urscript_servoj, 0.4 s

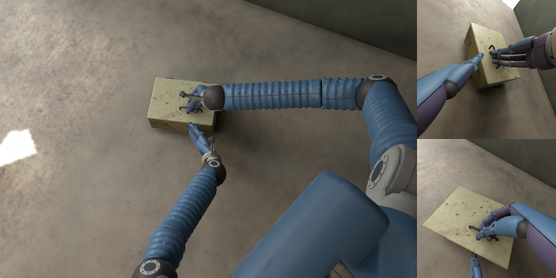R joints 38 48 -28 93 20 -61 117, 756 -492 122, 36 38 -85, 27 -92 -30, 0, tips 17 38 144, 23 55 142, 6 49 140, -10 47 137. L joints 87 -12 -122 60 165 25 24, 629 -478 108, -11 -94 -33, -87 -7 49, 32, tips 62 -120 83, 27 -161 111, 4 -172 118, -18 -163 112. Torso joints 8. Camera 313 121 1667, 20 -32 -93, -90 -43 -4
servoj([0.6690, 0.8423, -0.4865, 1.6265, 0.3448, -1.0573, 2.0369]) # right
rq_move(255) # right
set_thumb([0.017, 0.038, 0.144]) # right
set_index([0.023, 0.055, 0.142]) # right
set_middle([0.006, 0.049, 0.140]) # right
set_ring([-0.010, 0.047, 0.137]) # right
servoj([1.5147, -0.2158, -2.1332, 1.0520, 2.8824, 0.4398, 0.4232]) # left
rq_move(186) # left
set_thumb([0.062, -0.120, 0.083]) # left
set_index([0.027, -0.161, 0.111]) # left
set_middle([0.004, -0.172, 0.118]) # left
set_ring([-0.018, -0.163, 0.112]) # left
set_torso([0.008])

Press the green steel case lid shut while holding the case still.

servoj([0.6704, 0.8361, -0.4929, 1.6229, 0.3295, -1.0566, 2.0345]) # right
set_thumb([0.017, 0.051, 0.142]) # right
set_index([0.020, 0.036, 0.133]) # right
set_middle([0.006, 0.047, 0.139]) # right
servoj([1.5115, -0.2133, -2.1282, 1.0487, 2.8651, 0.4252, 0.4261]) # left
rq_move(187) # left
set_index([0.029, -0.160, 0.112]) # left
